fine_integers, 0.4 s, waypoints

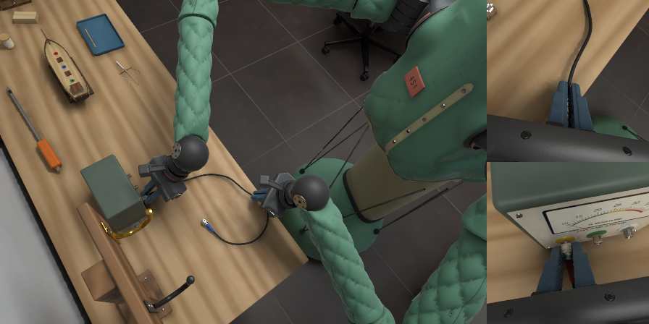R 842 2 40, 61 11 -79, 34 -93 13, 14. L 546 67 37, 39 -36 -85, -68 -73 0, 4. Camera 764 326 897, -22 -39 -90, -96 26 12
84163,207,3957,29046,5728,10220,1395,54559,6678,3718,26485,-10366,7557,383

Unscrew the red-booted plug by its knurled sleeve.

83861,449,3742,21867,7355,9316,0,54552,6675,3744,26474,-10369,7556,0
